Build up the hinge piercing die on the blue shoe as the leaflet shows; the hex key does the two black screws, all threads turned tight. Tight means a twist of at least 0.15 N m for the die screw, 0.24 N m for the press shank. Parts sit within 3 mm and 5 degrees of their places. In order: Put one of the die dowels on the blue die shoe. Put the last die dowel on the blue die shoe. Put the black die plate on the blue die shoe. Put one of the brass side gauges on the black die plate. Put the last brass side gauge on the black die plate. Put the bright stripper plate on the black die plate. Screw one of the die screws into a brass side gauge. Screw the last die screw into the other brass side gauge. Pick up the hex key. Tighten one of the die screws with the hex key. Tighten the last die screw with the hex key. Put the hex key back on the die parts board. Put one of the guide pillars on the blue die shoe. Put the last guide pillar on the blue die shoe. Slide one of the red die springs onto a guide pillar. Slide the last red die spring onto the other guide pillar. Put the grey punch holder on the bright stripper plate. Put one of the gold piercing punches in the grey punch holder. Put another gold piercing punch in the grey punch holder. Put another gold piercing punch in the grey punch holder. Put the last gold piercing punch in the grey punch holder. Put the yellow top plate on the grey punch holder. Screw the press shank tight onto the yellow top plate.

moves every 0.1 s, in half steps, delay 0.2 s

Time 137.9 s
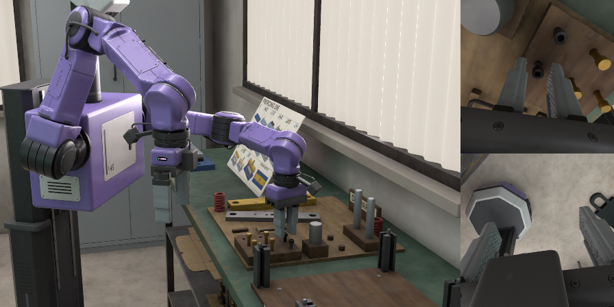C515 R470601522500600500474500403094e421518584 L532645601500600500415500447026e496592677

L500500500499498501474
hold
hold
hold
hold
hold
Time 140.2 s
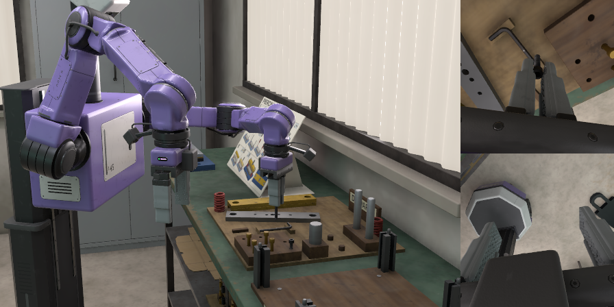C515 R470601522500600500474500403094e421518584 L527632626501600499454499411012e499590705

L464500664503400503500
L464500664503400503500
L461498664503400503500
L460498663503400503500
L460498663501400501500
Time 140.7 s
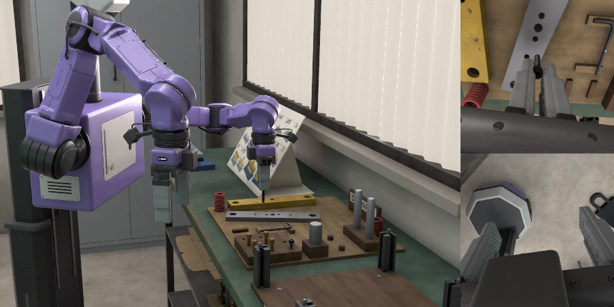C515 R470601522500600500474500403094e421518584 L521632659500600499521499402012e488595734

L457498662501400501500
L455498661501400501500
L453496661503400503500
L453496661501400501500
L451496659501400501500e340426547
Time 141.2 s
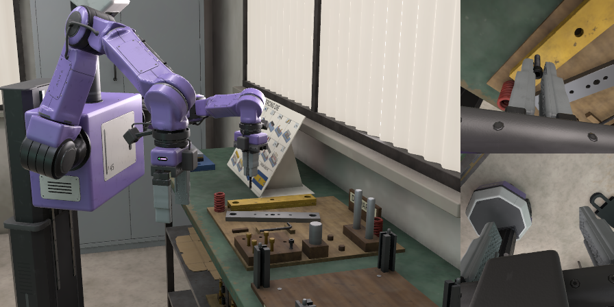C515 R470600522500600500474500403094e421518584 L513632691500600499579500438012e464590759

L450498658501400501500e345440529
L446498656501400501500e349454514
L446498656501400501500e360462502
L444498655501400501500e370470492
L444496655500400500500e385478484
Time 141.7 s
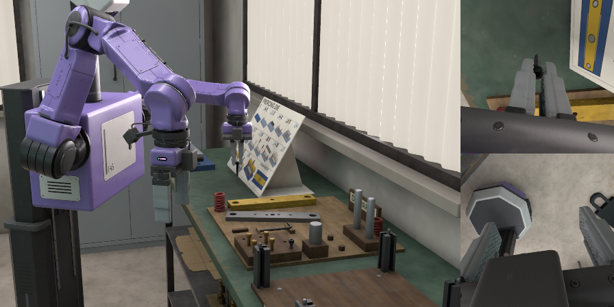C515 R470600522500600500474500403094e421518584 L503631723500600500600500503012e432576768

L441496655500400500500e396482479
L439496655501402501500
L437498653501402501500
L434498653501402501500
L433498652501400501500
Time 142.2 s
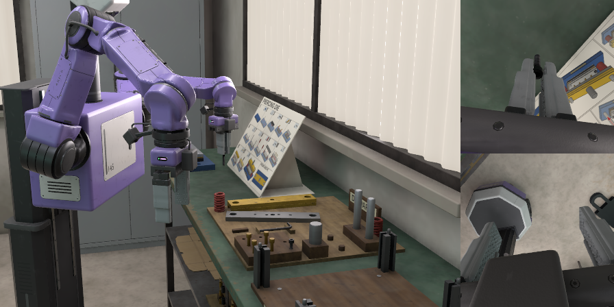C515 R470601522500600500474500403094e422518584 L491631755500600499574501567012e408571765

L433498652501400501500e461498484
L432498650501400501500
L430496651503400500500
L429496650503402500500
L426496650503402500500
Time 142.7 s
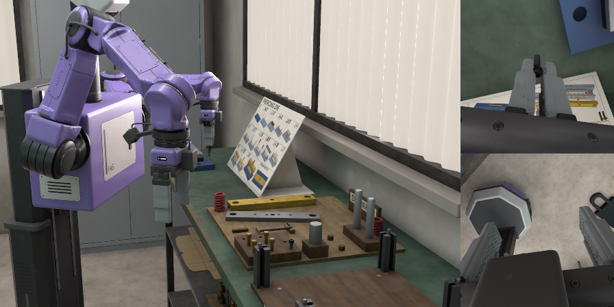C515 R470600522500600500474500403094e421518584 L478630785500600498514502599012e398572762

L426498647501402501500
L426498647501400501500
L431498646501402501500e543504517
L432498639501406501500e554506521
L440498624503416500500
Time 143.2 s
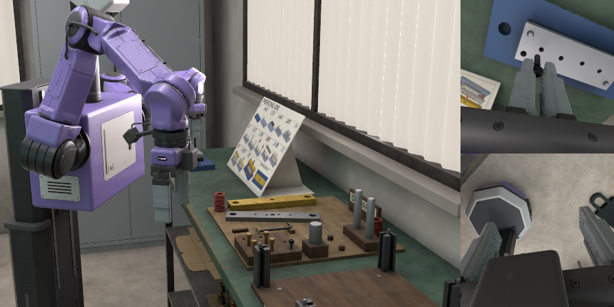C515 R470600522500600500474500403094e421518584 L463630815500600499447501585012e398574762

L451498603504428502500
L466508572504450502500
L481516545501472501500
L492516521
hold
